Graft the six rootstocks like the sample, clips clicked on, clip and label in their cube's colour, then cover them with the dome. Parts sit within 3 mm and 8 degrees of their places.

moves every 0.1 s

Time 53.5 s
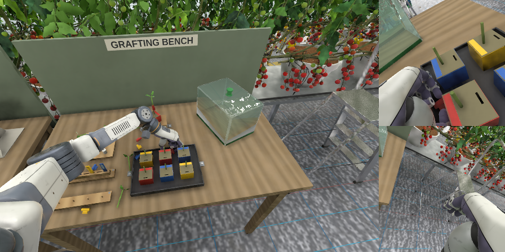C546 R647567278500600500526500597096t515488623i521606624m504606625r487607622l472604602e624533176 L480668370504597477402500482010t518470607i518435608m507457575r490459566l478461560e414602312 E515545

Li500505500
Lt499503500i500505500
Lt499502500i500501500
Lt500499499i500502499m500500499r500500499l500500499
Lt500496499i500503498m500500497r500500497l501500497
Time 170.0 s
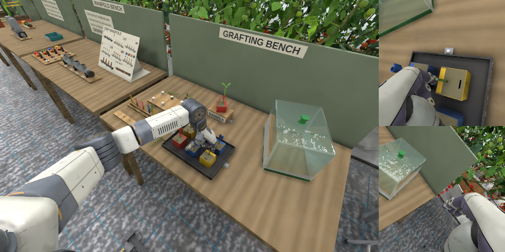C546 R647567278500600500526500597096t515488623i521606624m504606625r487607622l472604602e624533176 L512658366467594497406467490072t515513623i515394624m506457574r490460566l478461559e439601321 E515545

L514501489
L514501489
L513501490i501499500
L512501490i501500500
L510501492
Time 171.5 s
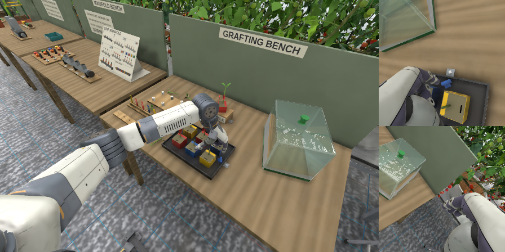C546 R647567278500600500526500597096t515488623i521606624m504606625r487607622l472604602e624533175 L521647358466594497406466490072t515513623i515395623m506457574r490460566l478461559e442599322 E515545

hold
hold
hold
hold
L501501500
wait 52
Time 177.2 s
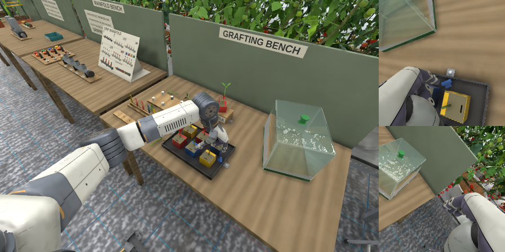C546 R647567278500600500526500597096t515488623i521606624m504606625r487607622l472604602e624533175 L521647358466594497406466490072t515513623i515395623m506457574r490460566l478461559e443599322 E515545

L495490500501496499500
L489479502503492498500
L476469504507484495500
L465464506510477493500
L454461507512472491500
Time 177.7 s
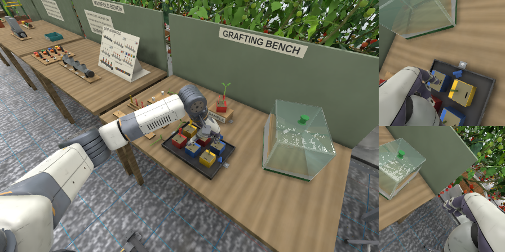C546 R646567278500600500526500597096t515488623i521606624m504606625r487607622l472604602e624533175 L513637359472596499409473470072t515513623i515395623m506457574r490460566l478461559e431597321 E515545

L450459509512471491500
L448461509512472491500e446489485
L447461509511472492500
L447462509511473492500
L446462509511473492500
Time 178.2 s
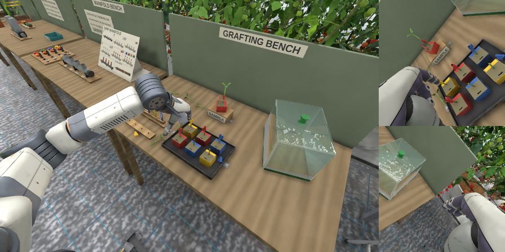C546 R647567278500600500526500597096t515488623i521606624m504606625r487607622l472604602e624533175 L489617364485599508431496428072t515513623i515395623m506457574r490460566l478461559e406592314 E515545

L445462509512473492500
L446463508511473492500
L446463509511473492500
L446464509512472492500
L448464509512471492500
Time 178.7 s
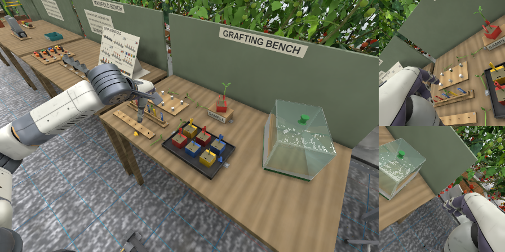C546 R647567278500600500526500597096t515488623i521606624m504606625r487607622l472604602e624533175 L461598369493597524475522406072t515513623i515395623m506457574r490460566l478461559e388585303 E515545

L450466508512471492500
L456470507512473492500e484486486
L463476506511476493500
L473482504508481494500
L482488503505486496500
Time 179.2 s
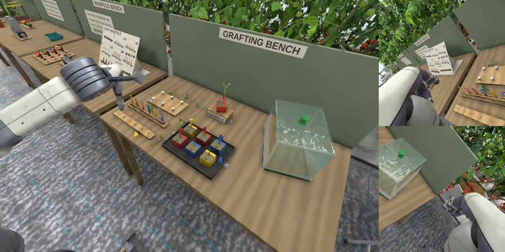C546 R647568278500600500526500597096t515488623i521606624m504606625r487607622l472604602e624533175 L443586373492593537514538408072t515513623i515395623m506457574r490460566l478461559e381580296 E515545

L491494502503492498500
hold
hold
L500500500
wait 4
Ri499500500m500495500r500499500
Ri497500500m500471496r500482501l500495503
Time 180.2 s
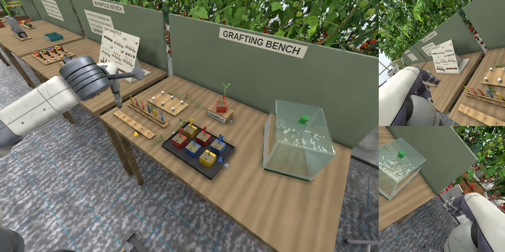C546 R647568278500600500526500597096t515488623i521606624m504605625r487606622l472604602e624533175 L441584373491592539521540411072t515513623i515395623m506457574r490460566l478461559e381580296 E515545

Ri495500500m501447477r501452490l503467506
Ri495500500m502448460r502438461l507440489
Rm502469456r502457449l507443460
Rr501483462l502471455
Rm500499489r501498481l500495470
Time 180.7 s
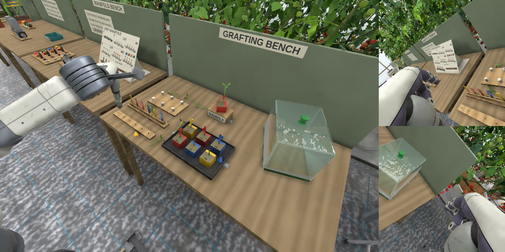C546 R647568278500600500526500597072t515488623i515605624m506544578r489541574l478537571e624533175 L441584373491592539521540411072t515513623i515395623m506457574r490460566l478461559e381580296 E515545

Rm500500496l500502489
Rr500500495l501500496
Rm500499499r500500498l501500498
hold
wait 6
R492499506500501501500t500508502i500486502
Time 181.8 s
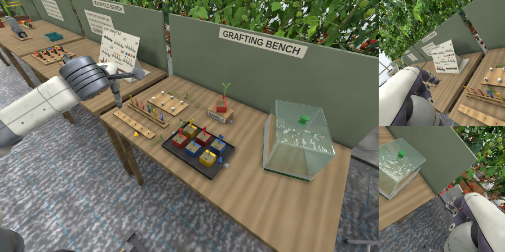C546 R647568278500600500526500597072t515488623i515605624m506543574r490540566l479539560e624533175 L441584373491592539521540411072t515513623i515395623m506457574r490460566l478461559e381580296 E515545

R482500513501502501500t500512501i500483498
R468509523501503502500t500512501i500485496
R459520529501503503500t500510498i500487485
R453528534501503503500t500509493i501488485
R451533536501503503500t500512486i501490489
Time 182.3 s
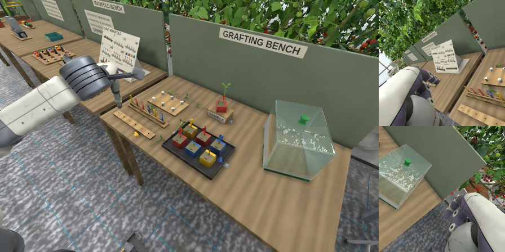C546 R632573289496600501530500595041t515505622i515579612m506543574r490540566l479539560e629534183 L441584373491592539521540411072t515513623i515395623m506457574r490460566l478461559e381580297 E515545

R451535536501503503500t501511485i501498496
R451536536501503503500t501511488i501497499
R457532531502503503500t499504501i501493498m500500499r500500499l500500499
R462529528502504503500t499499501i500498500m501500500r500501500l501500500e511587558
R464527527t500504497i500497499e501575556
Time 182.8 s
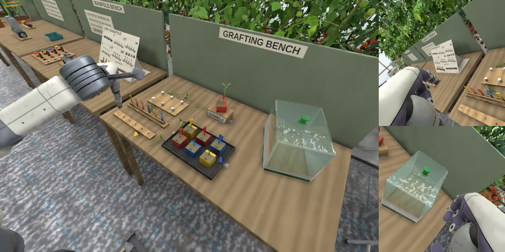C546 R610589304492600504535500594025t516517611i517571607m506543574r490540566l479539559e639564206 L441584373491592539521540411072t515513623i515395623m506457574r490460566l478461559e381580296 E515545

R458530530501503502500t501513492i501492497m500500497r500501498l500500498e493563560
R452534533501502502500t501500497i500502500m499500500r500499500l499500500
R450537536501503502500t500498500r500499500l500500501
R451537536501503502500i499506502m500500502r500500501
R451538535501503502500
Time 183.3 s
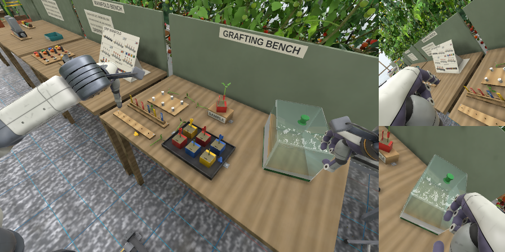C546 R588605320489599506539499592022t516521606i517573607m506543574r490540566l479539560e632590235 L441584373491592539521540411072t515513623i515395623m506457574r490460566l478461559e381580296 E515545

R451538534501503502500
R451538534501503502500
R453538534502503502500
R452539534502503503500
R452540534502503503500
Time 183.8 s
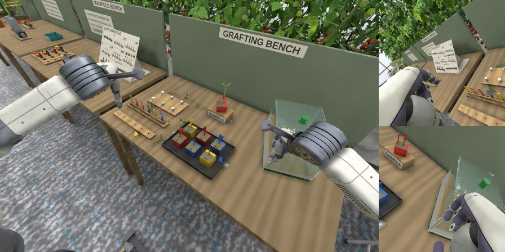C546 R565623337485599508544499590022t516521606i517573607m506543574r490540566l479539560e615607254 L441584373491592539521540411072t515513623i515395623m506457574r490460566l478461559e381580297 E515545

R453540533501503503500e460521527
R454541533501503503500e460519525
R455541532502504503500e459517522
R458541530502504503500
R464539526502503502500
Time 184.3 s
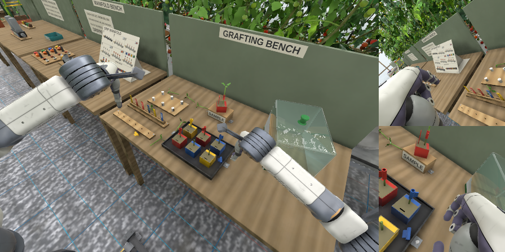C546 R542643353481598511549500587022t516521606i517573607m506543574r490540566l479539560e595616266 L441584373491592539521540411072t515513623i515395623m506457574r490460566l478461559e381580296 E515545

R473536520501503502500
R483531513
R491523507
R497513503
hold
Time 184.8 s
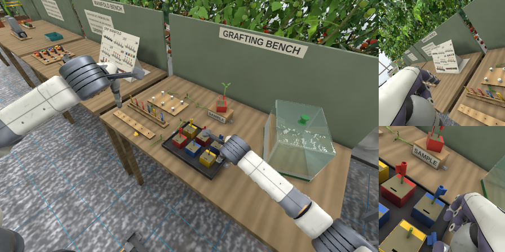C546 R534656359480597512551500586022t516521606i517573607m506543574r490540566l479539560e585620269 L441584373491592539521540411072t515513623i515395623m506457574r490460566l478461559e381580296 E515545

hold
hold
hold
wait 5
R500507500
R500514500501501501500
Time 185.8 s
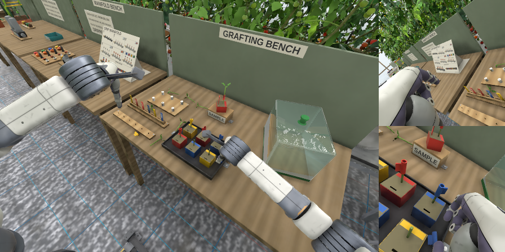C546 R534657359479597512551500586022t516521606i517573607m506543574r490540566l479539560e585620268 L441584373491592539521540411072t515513623i515395623m506457574r490460566l478461559e381580297 E515545

R499521499
R500522499e498504496
R500521499
R501518500
R500513500
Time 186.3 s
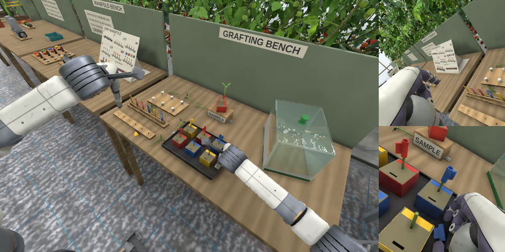C546 R534667359479597513552500585022t516521606i517573607m506543574r490540566l479539560e584622266 L441584373491592539521540411072t515513623i515395623m506457574r490460566l478461559e381580296 E515545

R500509500
hold
R500503500
hold
hold
hold
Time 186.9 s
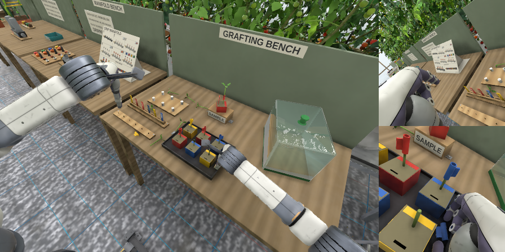C546 R533668359479597513552500585022t517521607i517573607m506543574r490540566l479539560e583623266 L441584373491592539521540411072t515513623i515395623m506457574r490460566l478461559e381580297 E515545

hold
Rt499500501
hold
hold
Rt498500500
hold
Rt500505500i501495500
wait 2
Ri500495501
Rt499502500
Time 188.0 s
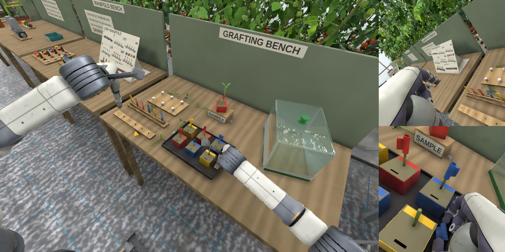C546 R533668359479597513552500585016t518525607i517567608m506543574r490540566l479539560e583623266 L441584373491592539521540411072t515513623i515395623m506457574r490460566l478461559e381580297 E515545

Rt499502500i500495500
Rt500504500i501495500
Rt499501500i500497500
Rt499502499i500497499m500500499r500500499l500500499
Rt499504499i500496498m500500497r500500497l500500497
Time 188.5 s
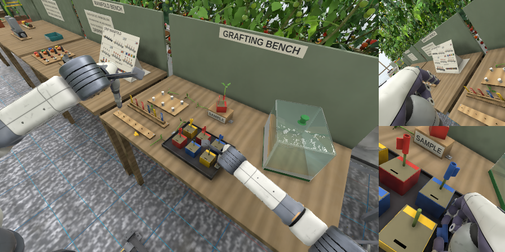C546 R533668359479597513552500585011t518527606i518562608m506543574r490540566l479539559e583623266 L441584373491592539521540411072t515513623i515395623m506457574r490460566l478461559e381580297 E515545

Rt500504499l501500497
R501500500t500504499i501495498m500500497r500500497
R501499500m500500497r500500497l501501497
R501498500m500500497
R500495500t499502499i501497499m500500497r500500497l500500498
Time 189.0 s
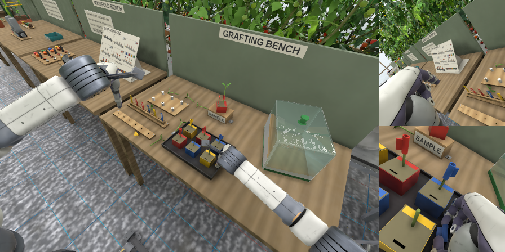C546 R534668359479597513552500585010t519528607i518562608m506543569r490540561l479540555e583623265 L441584373491592539521540411072t515513623i515395623m506457574r490460566l478461559e381580296 E515545

R500492500r500501498l500501498
R500489500i500497499l500501499
R500486500r500501500
R500485500t499501498l500500501
R500486500
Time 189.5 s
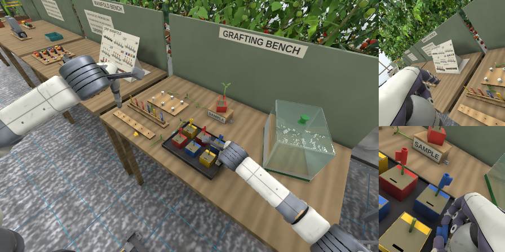C546 R534662359479597513552500585010t518528607i518562608m506543567r490541560l479541554e584622266 L441584373491592539521540411072t515513623i515395623m506457574r490460566l478461559e381580297 E515545

R500489500
hold
hold
hold
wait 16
R501495498500495500500
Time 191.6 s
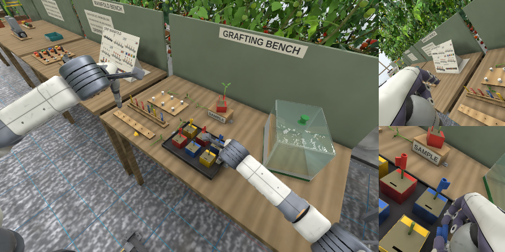C546 R534660359479597513552500585010t518528607i518562608m506543567r490541560l479541554e585621267 L441584373491592539521540411072t515513623i515395623m506457574r490460566l478461559e381580296 E515545

R503491494500488501500e520493497
R507491488501478502500
R510494483501469502500
R512498477501463503500
R513500474501460503500
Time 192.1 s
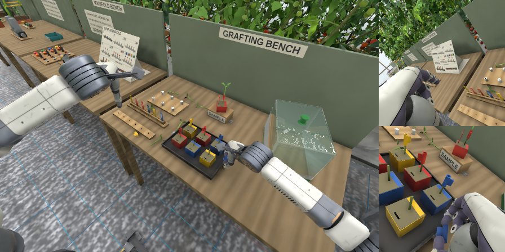C546 R537657351473596503510500600010t518528607i518562608m506543567r490541560l479541554e599616262 L441584373491592539521540411072t515513623i515395623m506457574r490460566l478461559e381580297 E515545

R514504472501458504500t500503498
R513507473502458504500i501496499m500501500
R513511475502460504500m500501499r499501499l500500499
R511515478501463503500t499503498m500501498r499501498
R508520484501470503500l500500498
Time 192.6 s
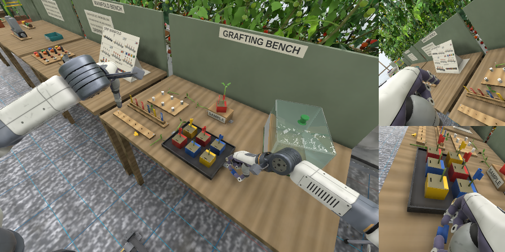C546 R542660339471595488452497588010t518529607i518562608m506544566r490542559l478541554e614606257 L441584373491592539521540411072t515513623i515395623m506457574r490460566l478461559e381580297 E515545

R505524489501477503500
R503523494500486502500t500503500i500497499
R501518497t500503502i500496501m500499509r500498508l501498507
R500510499t500504501i500496501
Rt500504501i500496501
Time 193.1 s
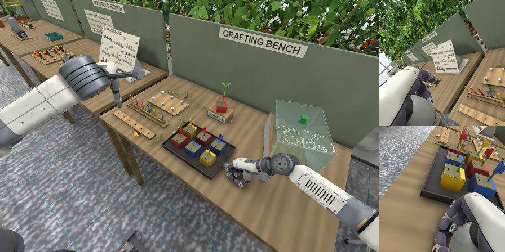C546 R544669336472594482435495575000t517535606i519554607m506543573r490540565l479539559e612608257 L441584373491592539521540411072t515513623i515395623m506457574r490460566l478461559e381580297 E515545

Rt500504500i500496501
Rt500503500
Rt500503500
R500500500500500500500t500499499i500499500
Rt501503498i501496499m500500498r500500498l500501498
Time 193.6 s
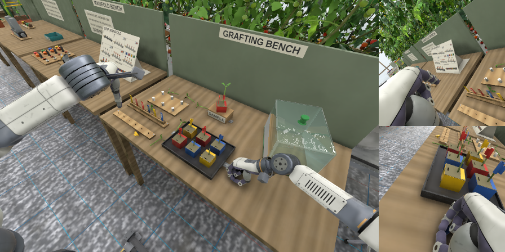C546 R544669336472594482435494575000t518537606i519551608m506543574r490540566l479539560e612608257 L441584373491592539521540411072t515513623i515395623m506457574r490460566l478461559e381580297 E515545

Ri501496498m500500497r500500497l501500497
Rt500504498m500500497l501500497
Rt500504498m500500497r500500497l501500497
Rm500500497r500500497
Rm500500497l500500498
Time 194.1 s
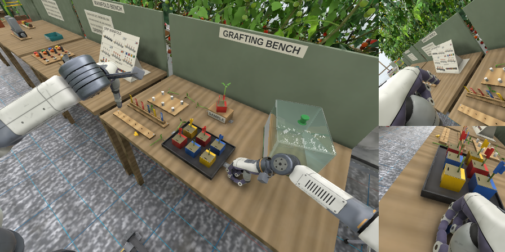C546 R544669336472594482435495575000t518538606i520549607m506544568r490540561l479539555e612608257 L441584373491592539521540411072t515513623i515395623m506457574r490460566l478461559e381580297 E515545

Rm500500497r500501497l500501498
Rm500500497
Rl500501498
Rm500501498r500501498l500501499
Rl500501499
Rr500501499
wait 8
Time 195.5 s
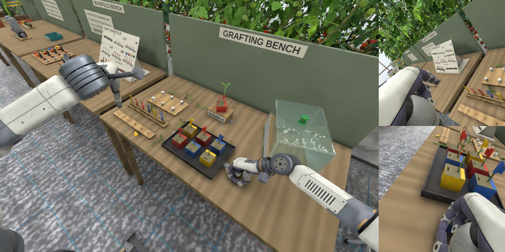C546 R544669336472594482435495575000t518538606i520549607m506545565r490542557l478541552e612608257 L441584373491592539521540411072t515513623i515395623m506457574r490460566l478461559e381580297 E515545

hold
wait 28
Rt500501499i500501499m500500501r500500501l500500501
Rt500494501i499511501m500499504r500498503l500500502
Rt499486501i497520501m500498508r500499506l501498505
Rt499484502i497521501m500499508r500499504l500499503
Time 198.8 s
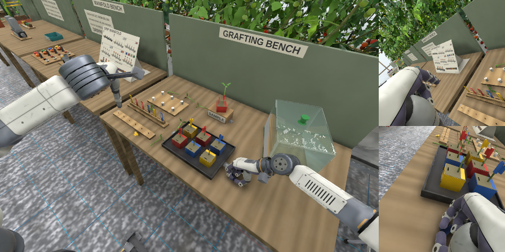C546 R544669336472594482435495575004t517533606i519560608m507543569r490540561l478541555e612608257 L441584373491592539521540411072t515513623i515395623m506457574r490460566l478461559e381580297 E515545

Rr500500503
Rt500494500r500500502l500500502
Rr500500502
Rt500499499r500500502
R500498500r500500502l500500501
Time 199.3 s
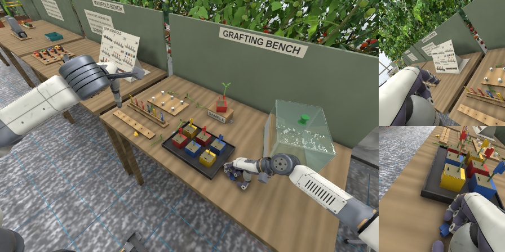C546 R544669336472594482435495575022t517521607i517573608m506543574r490540565l478540558e612608257 L441584373491592539521540411072t515513623i515395623m506457574r490460566l478461559e381580297 E515545

R500495500
R500489500l501500501
R500483501499500500500
R501479502494501498500l501499501
R500479503486502495500
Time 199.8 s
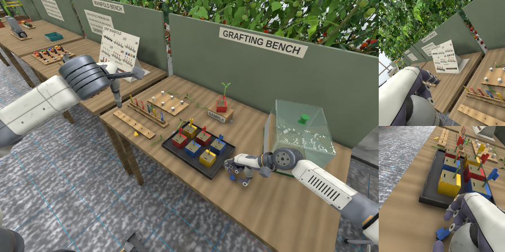C546 R544662336473594478435499576022t517521606i517573608m506543574r490540566l479539559e613606258 L441584373491592539521540411072t515513623i515395623m506457574r490460566l478461559e381580297 E515545

R500483504481505490500
R500487506478508486500
R500491506480511483500
R500493506482514480500
R500495505486516477500
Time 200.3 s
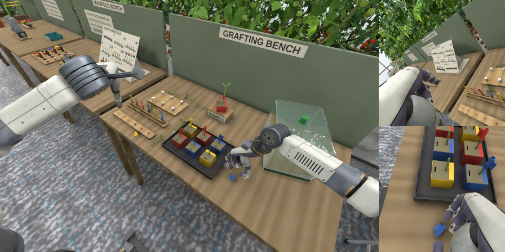C546 R545657338490587452454539580022t517521606i517573608m506543574r490540566l479539560e608597272 L441584373491592539521540411072t515513623i515395623m506457574r490460566l478461559e381580297 E515545

R501496504490519475500
R501497504495521474500e485483523
R501498503500522474500e485485520
R500498503506523474500
R500499502510523476500
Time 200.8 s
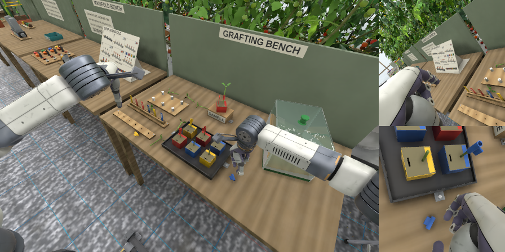C546 R546656339507586449499551586022t517521606i517573608m506543574r490540566l479539560e601590283 L441584373491592539521540411072t515513623i515395623m506457574r490460566l478461559e381580296 E515545

R500500501514522478500
R500500500517522479500
R500501500520520481500
R500502499521518484500
R500504499520515487500
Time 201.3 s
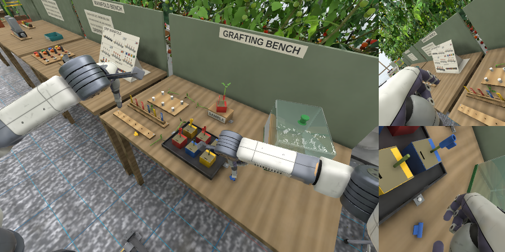C546 R547656340523593472545515588022t517521606i517573608m506543574r490540566l479539560e594591287 L441584373491592539521540411072t515513623i515395623m506457574r490460566l478461559e381580297 E515545

R500504498517512491500e491506502
R499505499511507494500
R500505500
R500504500
R501502500500500500500
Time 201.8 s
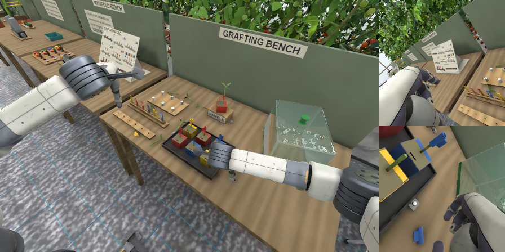C546 R547658340528594483553500585022t517521606i517573608m506543574r490540566l479539560e591593287 L441584373491592539521540411072t515513623i515395623m506457574r490460566l478461559e381580296 E515545

hold
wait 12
Rt500504500i500496500
R500500500500501500500t500502500i500498500r500500499
R499499499499504501500t500504499i500496499m500500497r500500497l500500498
R498498499498507501500t500499500i500499500m500501500r500500499l500501500
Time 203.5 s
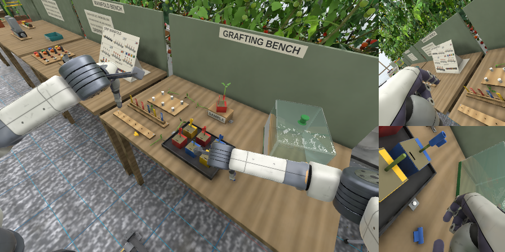C546 R547658340527595482554501584018t517524606i517571608m506543573r490540565l479539559e591594287 L441584373491592539521540411072t515513623i515395623m506457574r490460566l478461559e381580297 E515545

R497498498497510502500t500501499i500497499m500500499r500500499l500500499
R497498498497513502500t500498500i500499500m500500502r500500501l500500501
R497498497498516501500t500502500i500497499m500500499r500500499l500500499
R497498497498518500500t500500501i500499500m500500501r500500501l500500501
R497499497499519500500t500503500i500498500m500500499r500500499l500500499
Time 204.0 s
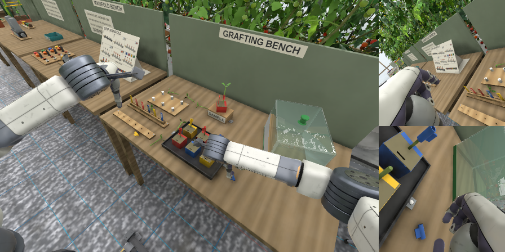C546 R545657339520594473572505570016t517524606i517567607m507544573r490540565l479539559e586596288 L441584373491592539521540411072t515513623i515395623m506457574r490460566l478461559e381580297 E515545

R499499498499519499500t501501500i500501501m500500501r500500501l500500501e487498506
R499499499500519499500r500500501e488492509
R500499499501519498500e489489510
R500500499502518498500e489491509
R500501500502516497500e490492507
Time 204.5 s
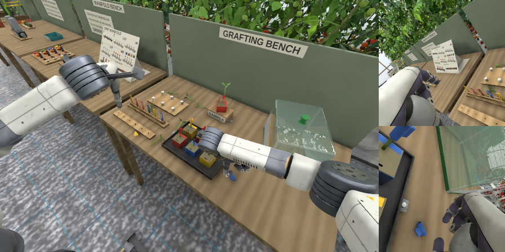C546 R545657338513594469588504546015t518525606i517568608m506544574r490540566l478539560e580593292 L441584373491592539521540411072t515513623i515395623m506457574r490460566l478461559e381580297 E515545

R500502501502513498500e491493506
R500503500501509498500
R500503500501505499500e496496503
R500503500
hold
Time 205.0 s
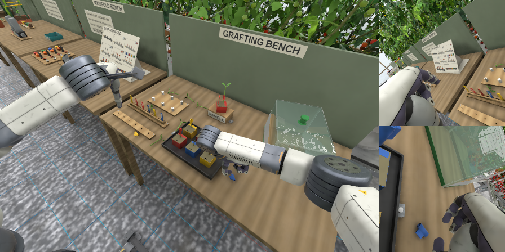C546 R544658338510595469595500531015t518525606i517568608m506544574r490540566l478539560e577591294 L441584373491592539521540411072t515513623i515395623m506457574r490460566l478461559e381580297 E515545

hold
hold
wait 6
R500504499e499496502
R500508499e498495503
R500512499e497498502
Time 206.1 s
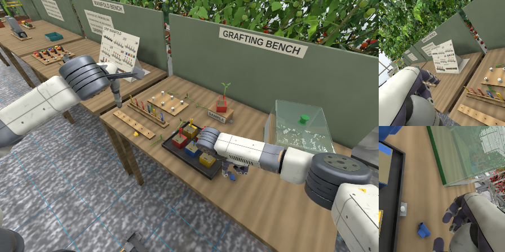C546 R544660338510595469595500531015t518525606i517568608m506544574r490540566l478539560e577590294 L441584373491592539521540411072t515513623i515395623m506457574r490460566l478461559e381580297 E515545

R500513500e497500501
R499514500e496502500
R499514500
R499514499
R500513500
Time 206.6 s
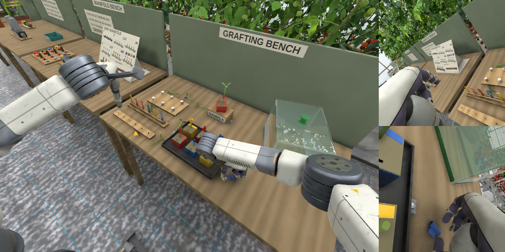C546 R544666337510595469595500531015t518525606i517568608m506544574r490540566l478539560e575592294 L441584373491592539521540411072t515513623i515395623m506457574r490460566l478461559e381580297 E515545

R500512500
R501511500
R500508500
R500505500
R500503500
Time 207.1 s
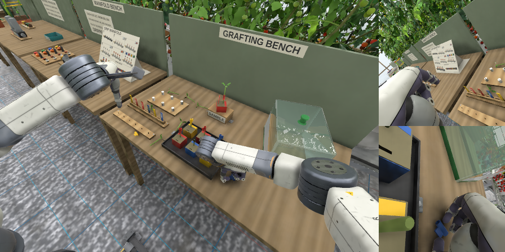C545 R545670338510595469595500531015t518525606i517568607m506544574r490540566l478539560e573594294 L441584373491592539521540411072t515513623i515395623m506457574r490460566l478461559e381580297 E515545

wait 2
Ri500501501
Rt499500500
hold
Rt499500501
hold
Ri499502502
hold
Rt501499500
Rt501502500i500499502
Rt501505500i500496501
Ri500495501
Ri501495500
